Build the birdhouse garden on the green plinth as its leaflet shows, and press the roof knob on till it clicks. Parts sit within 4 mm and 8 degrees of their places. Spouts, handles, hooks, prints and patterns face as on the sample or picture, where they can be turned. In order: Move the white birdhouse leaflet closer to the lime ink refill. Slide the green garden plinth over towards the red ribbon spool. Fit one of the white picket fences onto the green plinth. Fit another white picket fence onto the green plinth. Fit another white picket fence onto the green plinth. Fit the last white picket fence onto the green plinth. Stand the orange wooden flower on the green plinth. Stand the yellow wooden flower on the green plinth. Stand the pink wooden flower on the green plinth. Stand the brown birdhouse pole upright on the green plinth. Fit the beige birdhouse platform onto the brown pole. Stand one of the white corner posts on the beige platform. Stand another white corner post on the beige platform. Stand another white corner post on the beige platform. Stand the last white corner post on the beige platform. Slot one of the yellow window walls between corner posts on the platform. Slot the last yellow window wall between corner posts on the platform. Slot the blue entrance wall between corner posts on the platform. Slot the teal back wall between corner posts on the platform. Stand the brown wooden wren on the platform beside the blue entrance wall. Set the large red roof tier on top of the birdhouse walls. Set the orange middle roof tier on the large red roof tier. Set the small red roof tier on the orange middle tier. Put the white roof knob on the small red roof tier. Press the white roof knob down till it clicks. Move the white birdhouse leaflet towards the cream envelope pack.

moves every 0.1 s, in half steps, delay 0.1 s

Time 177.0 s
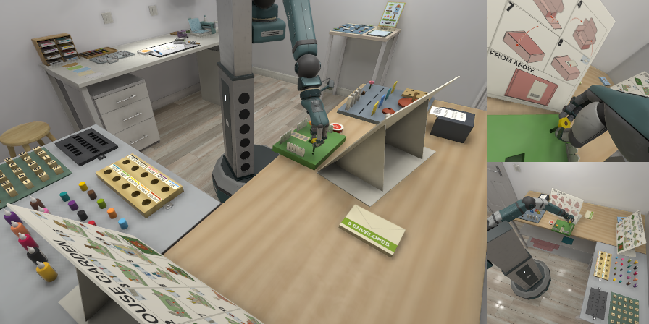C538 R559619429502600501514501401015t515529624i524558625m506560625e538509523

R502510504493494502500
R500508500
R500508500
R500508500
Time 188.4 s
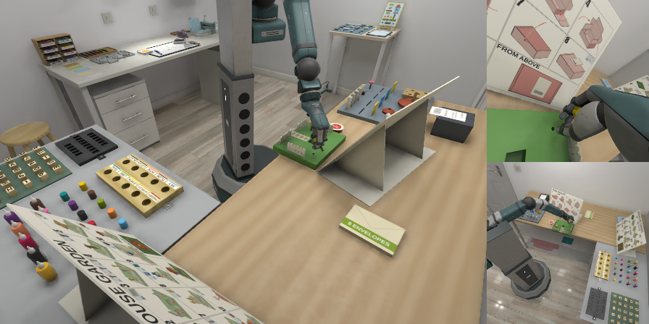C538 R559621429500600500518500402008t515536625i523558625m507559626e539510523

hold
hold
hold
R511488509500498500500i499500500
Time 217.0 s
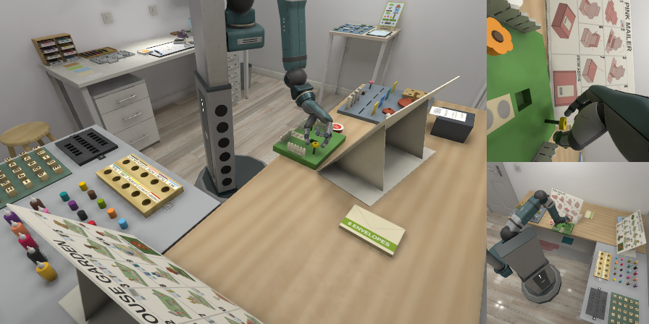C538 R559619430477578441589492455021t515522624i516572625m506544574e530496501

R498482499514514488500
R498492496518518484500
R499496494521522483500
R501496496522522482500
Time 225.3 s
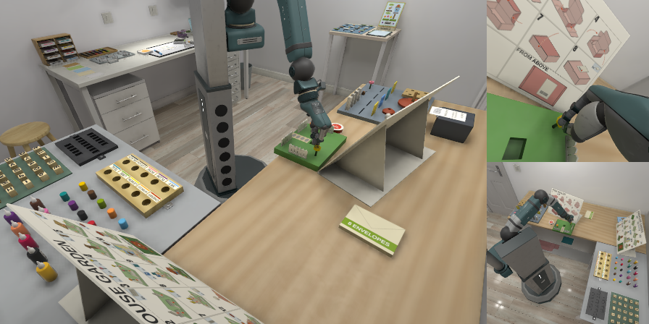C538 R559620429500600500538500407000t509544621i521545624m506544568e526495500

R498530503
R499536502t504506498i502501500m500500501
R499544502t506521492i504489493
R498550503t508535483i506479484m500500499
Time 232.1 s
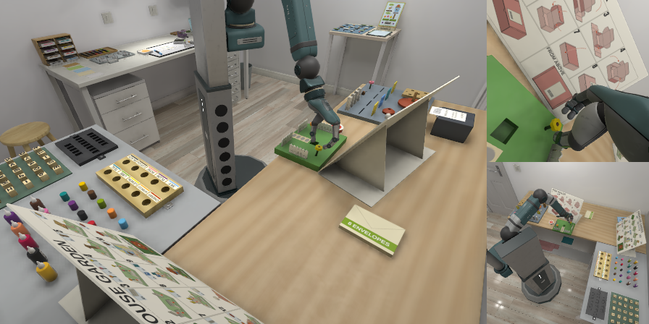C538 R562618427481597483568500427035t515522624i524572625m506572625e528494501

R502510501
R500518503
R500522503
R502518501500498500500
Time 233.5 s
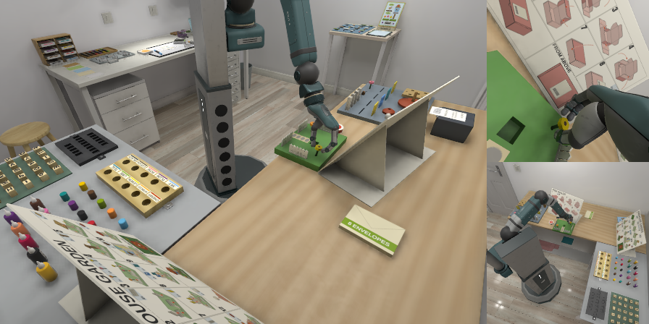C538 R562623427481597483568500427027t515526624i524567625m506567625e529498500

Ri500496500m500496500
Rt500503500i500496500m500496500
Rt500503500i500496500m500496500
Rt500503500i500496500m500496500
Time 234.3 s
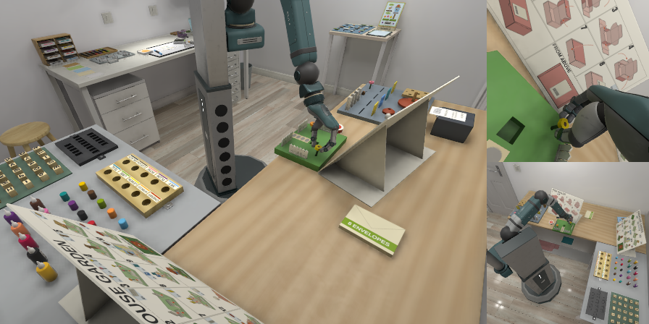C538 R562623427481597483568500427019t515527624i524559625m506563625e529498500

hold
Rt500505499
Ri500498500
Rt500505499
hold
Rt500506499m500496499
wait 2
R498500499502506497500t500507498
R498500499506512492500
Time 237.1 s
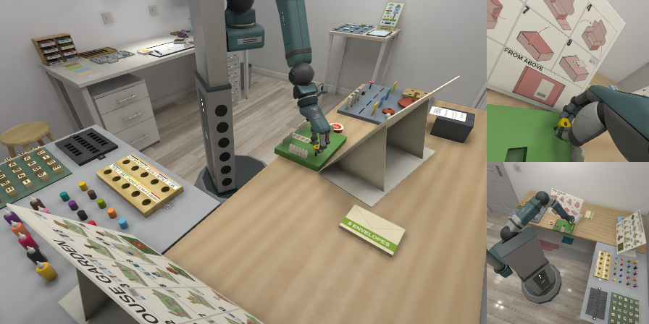C538 R560623427507600502528500404015t516530624i524559625m507562625e526498498

Rt500499500i500501500m500501500
Rt500497500i500504501m500503500
Rt500495499i500506500m500505499
Rt500490500i499513500m500511500
Rt500494500i500510500m500508500
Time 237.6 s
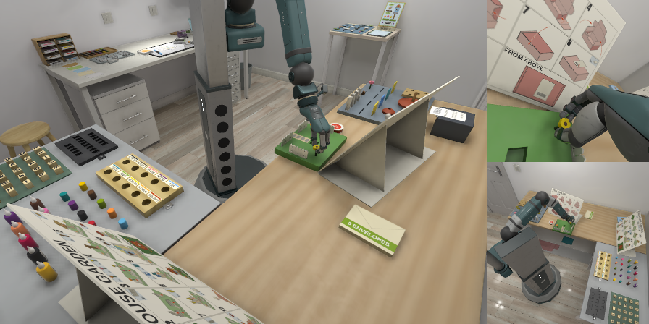C538 R560623427507600502528500404024t515526624i524563625m507566625e526498498

Rt500497500
hold
hold
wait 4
R502482501
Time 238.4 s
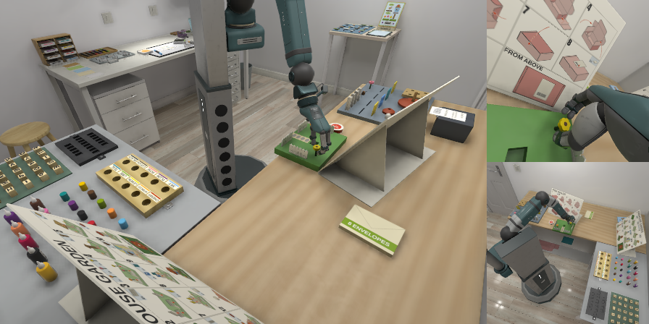C538 R560623427507600502528500404036t515521624i524572626m507573625e526498498

R507464508500498500500
R522460530500494500500
R542468554500488500500
R558478574499484502500
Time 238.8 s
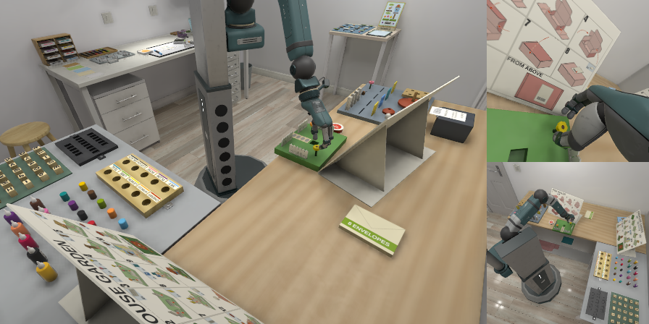C538 R563616431507600502531500405036t515521624i524572626m507573625e528491503

R566486588500480503500
R566490593500478503500
R568490595500478500500
R571490594500478500500
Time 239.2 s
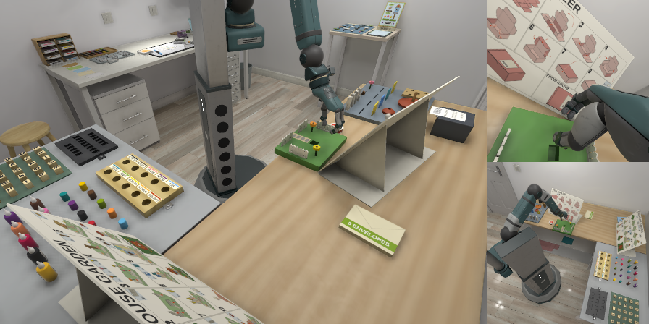C538 R576613449505600502545500411036t515521624i524572626m507573625e535484511

R571492597502476501500
R569492596502476501500
R568492597500476500500
R568492597500474500500
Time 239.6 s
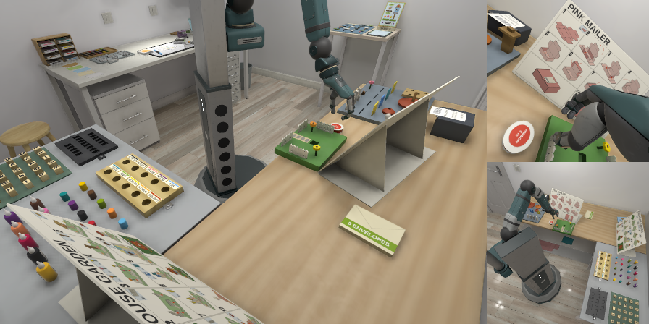C538 R590611469504600503560500420036t515521624i524572626m507573625e543480520

R568492597500474500500
R569494596500474500500
R571494597500474500500
R571496597500474500500
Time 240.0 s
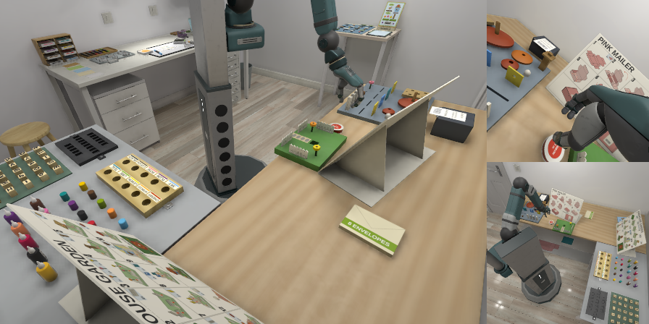C538 R604610488503600503574500432036t515521624i524572626m507573625e550478530

R570498599500474500500
R569500600500474500500
R567500599500474500500
R567502599500474500500
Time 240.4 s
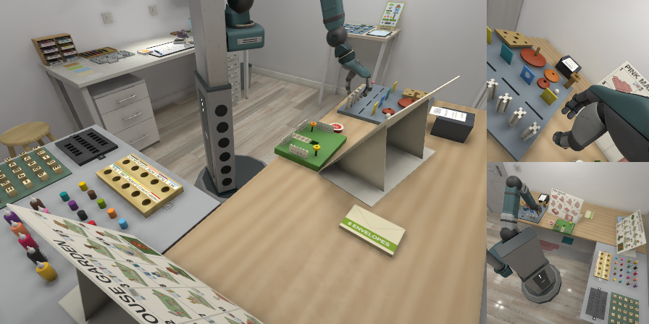C538 R618609508502600502585500448036t515521624i524572626m507573625e557479540

R568504597500474500500
R570506599500476500500
R570508599500476500500
R568510597498476499500
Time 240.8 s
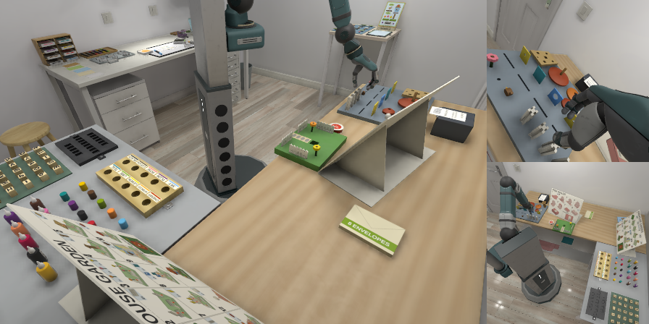C538 R632611528501600502593500464036t515521624i524572626m507573625e564482550

R568510597498476499500
R567514596500478500500
R567514596500480500500
R567514596498480499500
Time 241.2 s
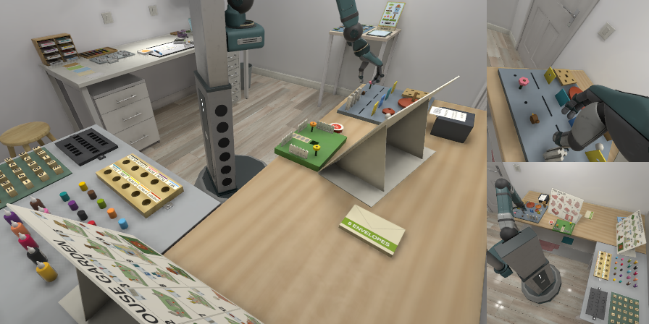C538 R646613548500600501598500481036t515521624i524572626m507573625e570488559

R564516597498480499500
R556518588498482499500
R547520573498486499500
R531520550501490498500
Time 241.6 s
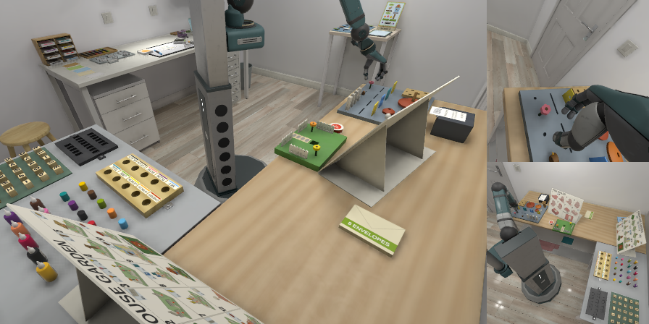C538 R659617567500600500600500495036t515521624i524572626m507573625e575497568

R518518529
R507512513501498498500m500499500
R502508507
hold
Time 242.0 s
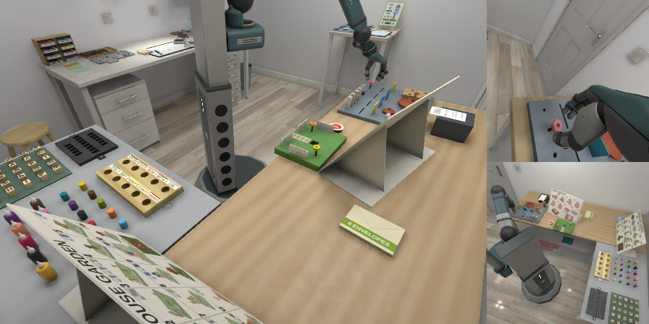C538 R663620572501600500600499498036t515521624i524572626m507572625e577500570

hold
R500500500
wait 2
R500508500
R500516500500500503500
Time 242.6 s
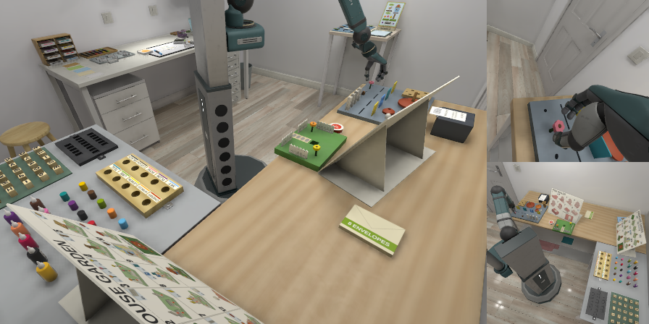C538 R663621572501600500600499498036t515521624i524572626m507572625e577501570

R500520500
R500516500500500500500
R500508500
hold
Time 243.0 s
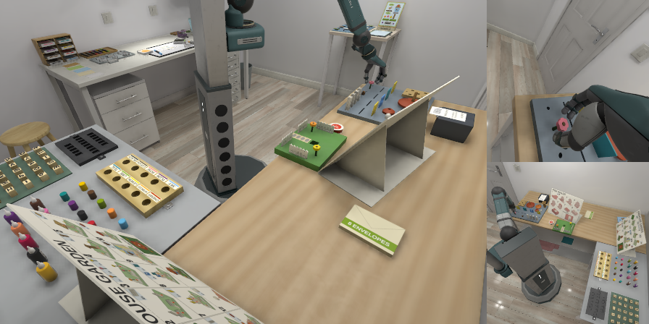C538 R663624572500600500600500498036t515521624i524572626m507572625e578503570

hold
Rt500504500i500494500m500495500
hold
Ri500494500m500495500
Rt500503501i500494500m500495500
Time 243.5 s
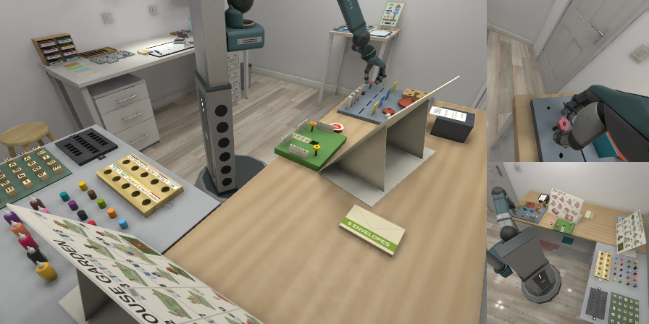C538 R663624572500600500600500498028t515524624i524567626m507568625e578504570

Rt500503501i500494500m500495500
Rt500504500i500494500m500495500
Rt500506500i500494500m500494500
Rt500506500i500494500m500494500
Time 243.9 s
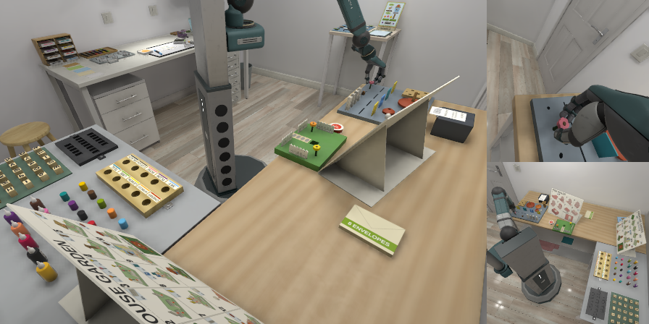C538 R663624572500600500600500498019t516527625i524560626m507562626e578503570

Rt500502499i500498499m500499499
Rt500506498i499497498m500498498
Rt500510497i499497498m499497498
hold
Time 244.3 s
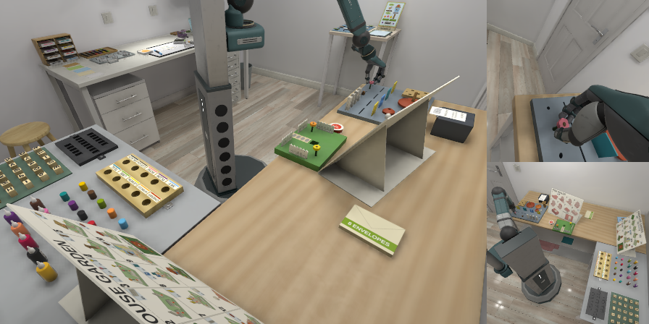C538 R663624572500600500600500498017t515528625i524559625m507560625e578503570

Ri499496499
Ri499495499
Rm500496498
hold
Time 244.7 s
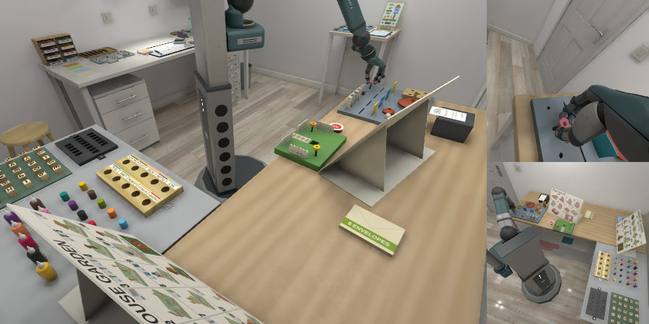C538 R663624572500600500600500498016t515529624i524559626m506561625e578503570

hold
R500482500
R498462499
R493450492500502500500
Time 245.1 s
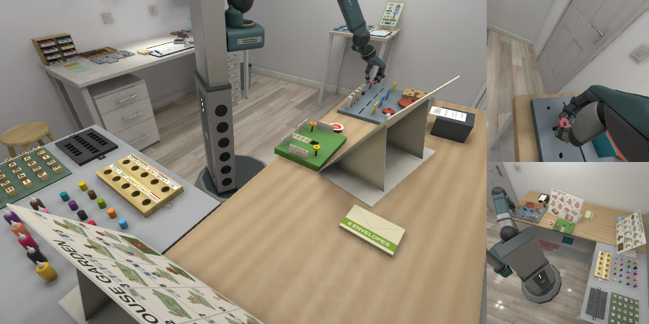C538 R663622572500600500600500498016t515529624i524558626m506560625e577500570

R485452480500504500500
R468454460500506500500
R450458440500510500500
R435464428500514500500
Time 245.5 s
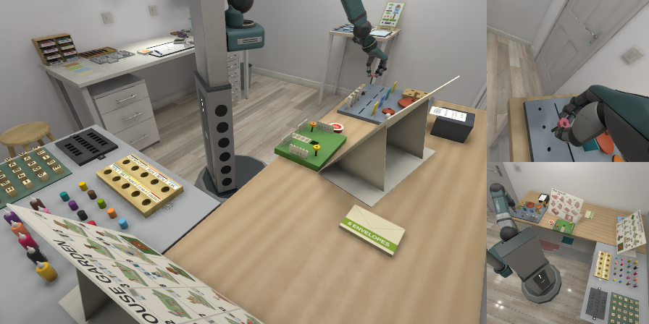C538 R658612566501600500600499494016t515529624i524558626m506560625e572490566

R428468420502516501500
R428472417500518503500
R427476414500518503500
R426480413499518502500
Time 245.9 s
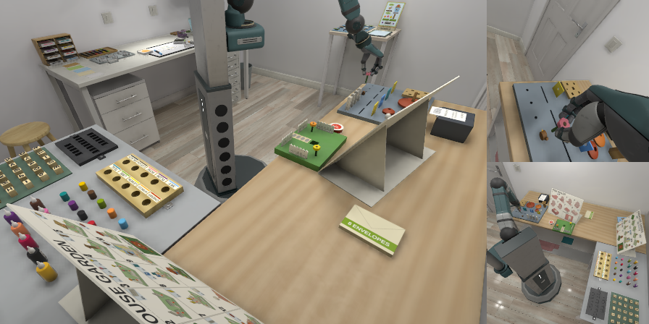C538 R643605550500600501598500482016t515529624i524558626m506560625e564479559

R423482413499520502500
R423486413500520500500
R422492412500522500500
R423500411499522502500
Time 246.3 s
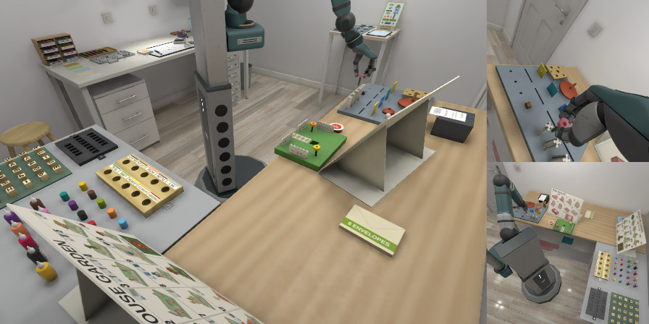C538 R627602533501600501595500468016t515529624i524558626m506560625e556472551

R423504411499524502500
R423508411499524502500
R423508411499524502500
R423506411500526500500
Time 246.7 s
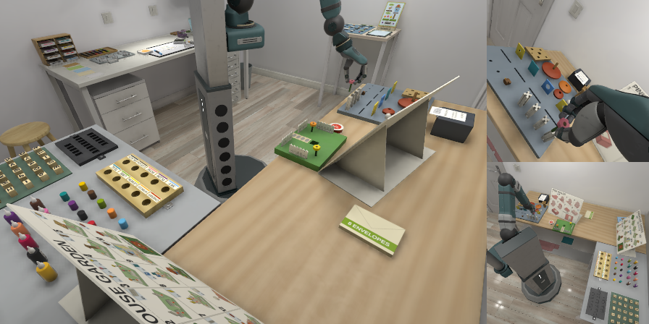C538 R611603515500600500588500452016t515529624i524558626m506560625e550470542

R423504411500526500500t502509498m500497499
R422506412499526502500
R420506411499526502500
R420506411499526502500
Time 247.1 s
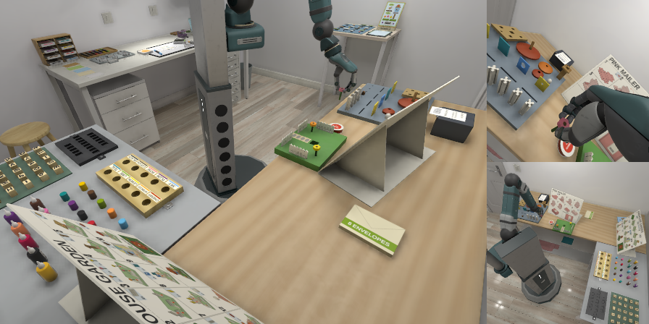C538 R595604497501600501577500436016t516529624i524559626m506560625e543470532

R421506409500526500500
R421506409500526500500
R420506411500526500500
R420508411500526500500
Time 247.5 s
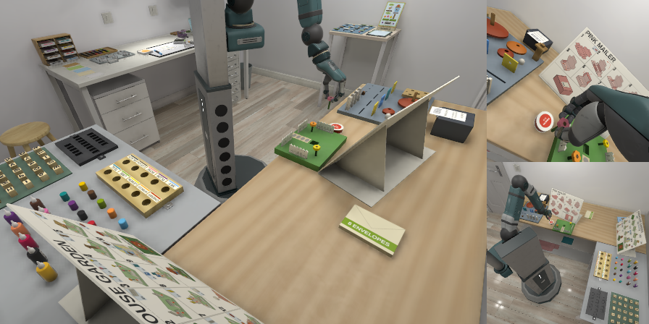C538 R579605479500600501563500423016t516529624i524559626m506560625e535471523

R422510412499524502500
R420512414499524502500
R420514414500524500500
R420520414500524500500
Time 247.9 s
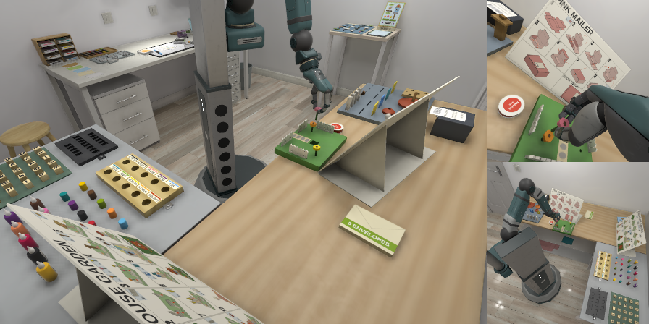C538 R563608461500600501548500412016t516529624i524559626m506560625e527475514

R422526418499522502500
R429528428499518502500
R439528442499516502500
R457526461
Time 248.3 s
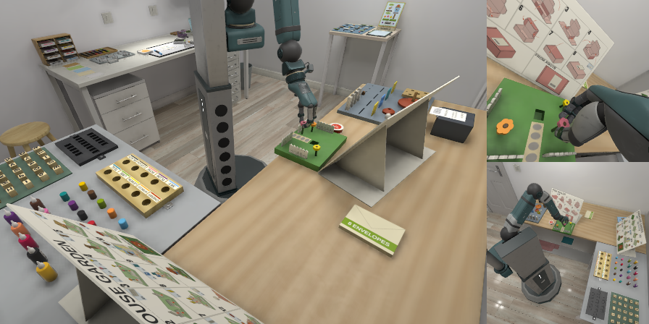C538 R549613445500600501534501406016t516529624i524559626m506560625e521482506

R476524479500506500500
R489516491
R494508495
hold
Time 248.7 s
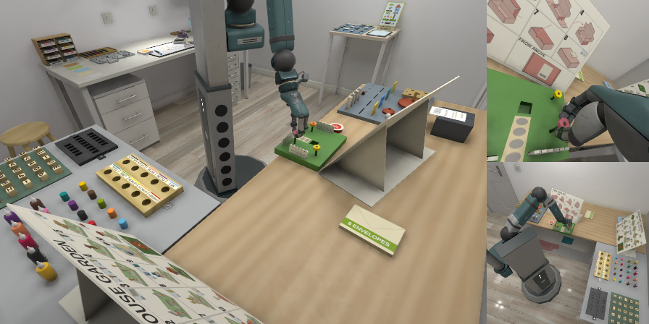C538 R544617440500600501530501405016t516529624i524559626m506560625e520485503

hold
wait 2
Rt500509498i499494498
hold
hold
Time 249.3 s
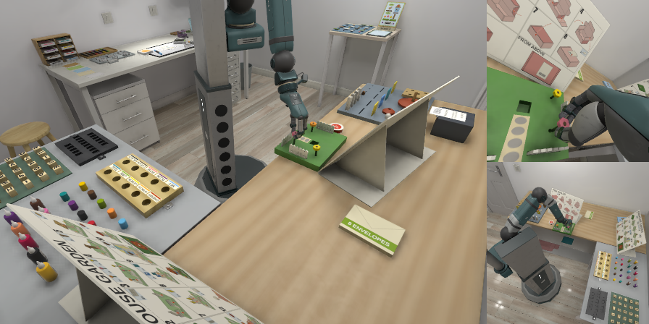C538 R544617440500600501531501405016t515529625i524558626m506560625e519485503

R500504500497502498500
R500510500497506495500
R500510500
R500508500
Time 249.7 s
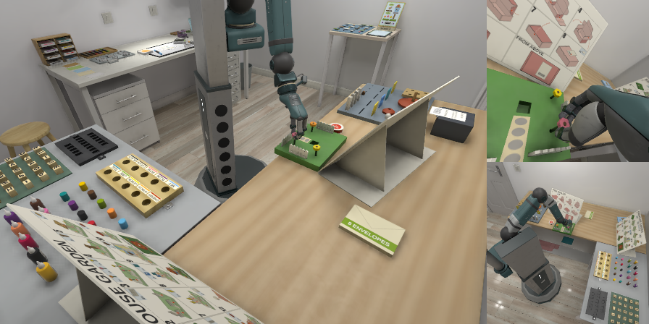C538 R544619440503600500528499404016t515529625i524558626m506560625e520487502

R500508500
R500508500
R500508500
R500506500
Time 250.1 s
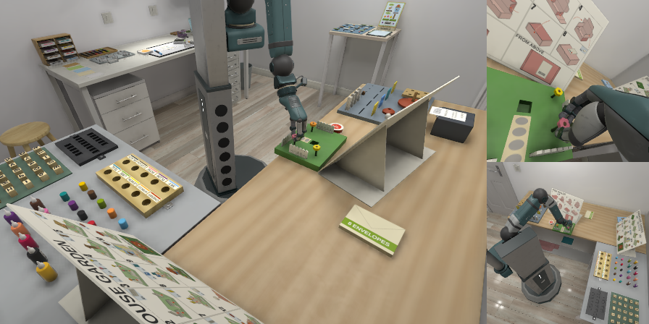C538 R544621440503600499528499404015t515529625i524558626m506560625e520488501

R500504500
hold
hold
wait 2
R502502501499494504500
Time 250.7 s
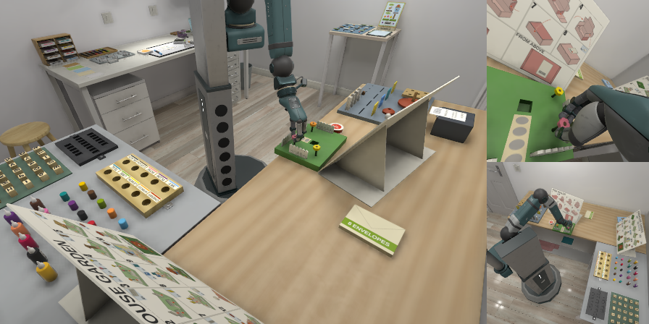C538 R544621440503600500528499404015t515529625i524558626m506560625e520488501

R502500501498488509500
R503500500496482512500
R503500500495478516500
R503502502495476516500
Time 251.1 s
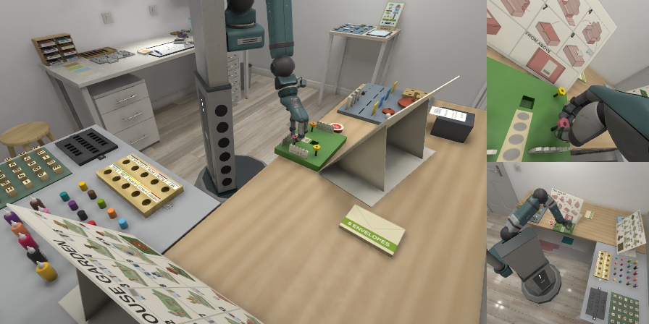C538 R544621440494600497540499408016t515529625i524558626m506561625e521488501

R503500502493478515500
R502500501494482511500
R502500501497488508500
R502500501499494504500
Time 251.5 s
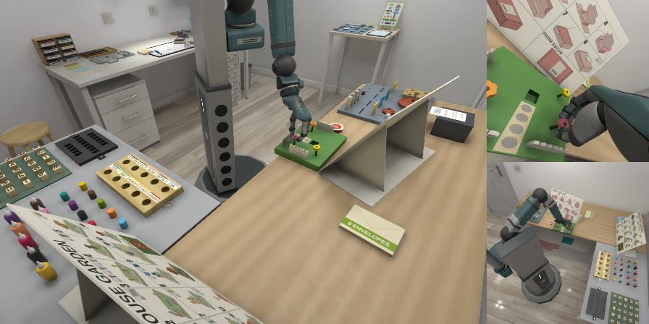C538 R544621440487599492552500414016t515529625i524558626m506561625e521488502

hold
hold
Rt501504499i499497499m500498500
Rt501500500i500499500m500499500
Rt500498500i500502500m500502500
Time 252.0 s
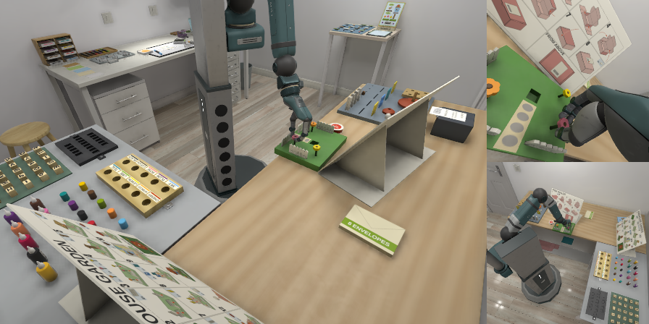C538 R545621440486599492552500415017t515528625i524558626m506561626e521488502

Rt500496500i500504500m500505500
Rt500490499i501513499m500512499
Rt500492500i500514500
Rt500497500i499509500m500506500
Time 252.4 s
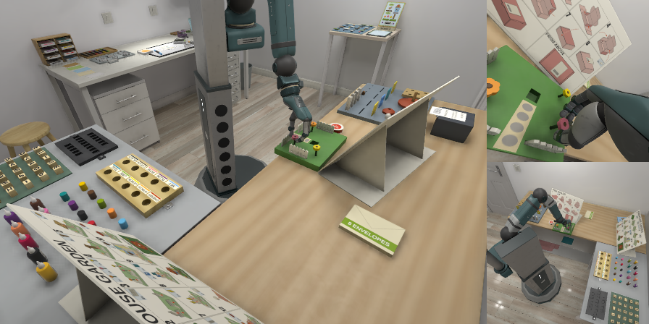C538 R544621440486599492552500415035t515520624i525569625m506570625e521488502

Ri499503500
Rt500502500
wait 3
R498496499502508494500
R497490498504518488500
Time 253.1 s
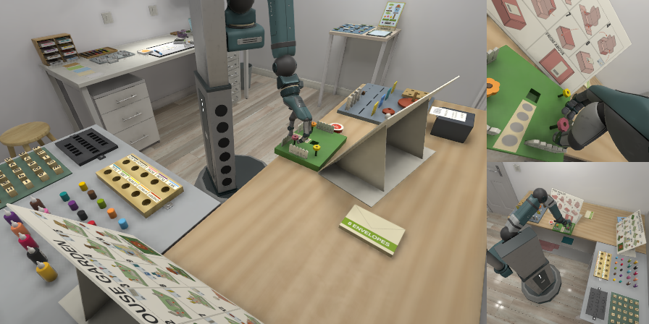C538 R544621440486599492552500414036t515521624i524572625m506572625e521488502

R496486499507524485500
R496486499507524485500
R496488499507522488500
R497490498506518489500
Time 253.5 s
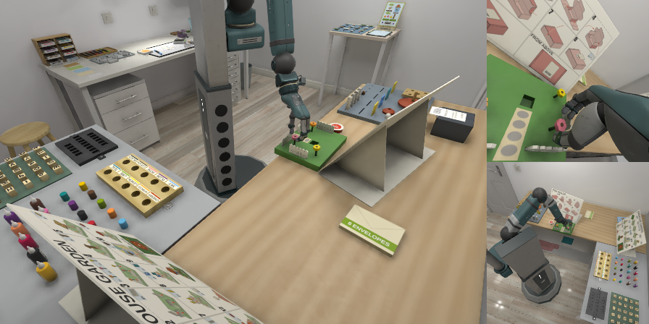C538 R544618440496600498537500407036t515521624i524572625m506572625e520486503

R498494499502510494500
hold
hold
R500500500500500500500
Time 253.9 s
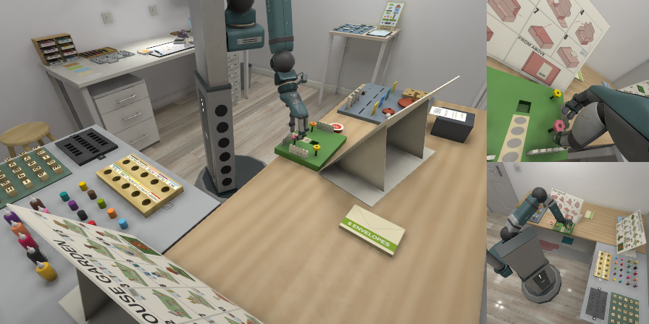C538 R544617440500600500531500405036t515521624i524572625m506572625e519485503

Rt500505500i500495500m500495500
hold
Rt500505500i500495500m500495500
Rt500505500i500495500m500494500
Rt500504500i500495500m500495500
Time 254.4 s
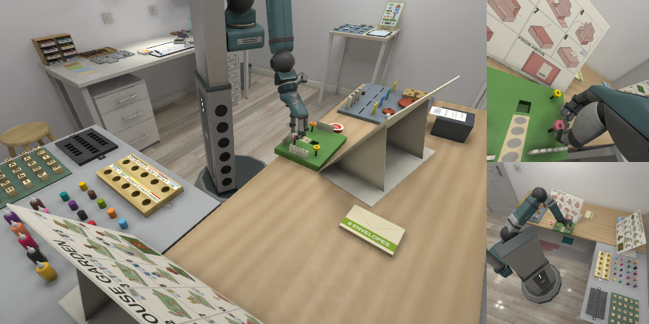C538 R544617440500600500531500405024t516527624i524566625m506566626e519485503

Rt500504500i500495500m500494500
Rt500504500i500495500m500494500
Rt499504500i500495500m500494500
Rt499505500i500495500m500494500
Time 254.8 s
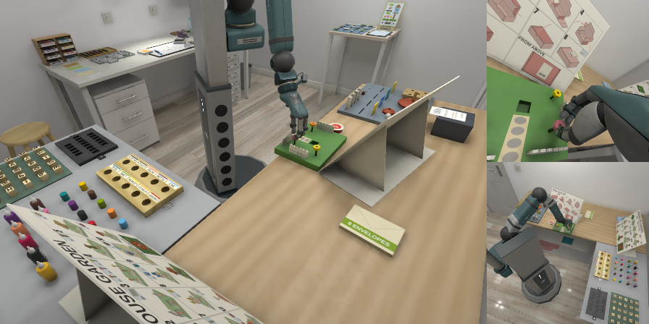C538 R544617440500600500531500405013t515532625i524560625m506558626e519485503

Rt500505500i500495500m500494500
Rt500505500i500495500m500494500
Rt500505500i500494500
Rt500505500i500495500
